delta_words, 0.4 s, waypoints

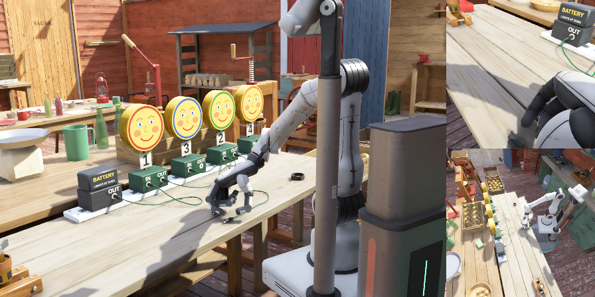R 3 587 1361, -5 88 -48, -99 1 13, 21, tips 24 37 155, 24 96 156, 9 62 105, -14 57 93, -30 55 84. Base. Camera 609, -1 26 97, 100 3 0

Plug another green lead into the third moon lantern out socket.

R left 3 down 21 near 1 cw 1 open 1t500500500i500500500m500500500r500500500l500500500 B500500500
